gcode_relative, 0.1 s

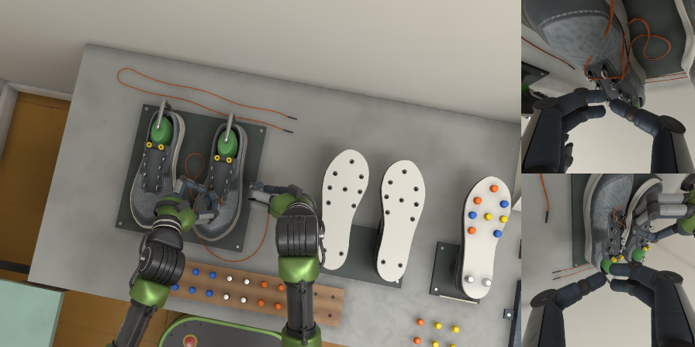R 621 -21 181, 31 64 -70, -33 76 55, 3, tips 0 -11 129, 12 10 131, -12 9 130. L 598 96 117, 58 -45 -68, 64 77 3, 4, tips 0 11 130, 12 -10 130, -12 -10 131. Base. Camera 489 -66 1452, 13 4 -99, 19 -98 -1

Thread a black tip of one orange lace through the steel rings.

T1 G91 G1 X0.0 Y0.0 Z0.0 A0.0 B0.0 C0.0 S3.8
T2 G91 G1 X-0.9 Y1.8 Z0.5 A-7.1 B2.3 C4.7 S3.5
